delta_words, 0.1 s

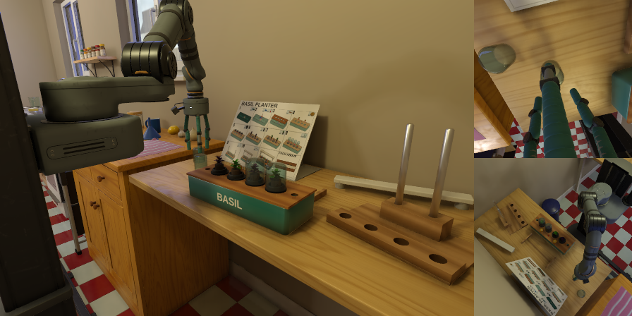R -164 271 1096, 0 100 0, 96 0 -28, 71. Base. Camera 370, -1 28 96, 100 2 0

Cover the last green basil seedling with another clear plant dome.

R right 1 down 2 tipaway 0 B500500500
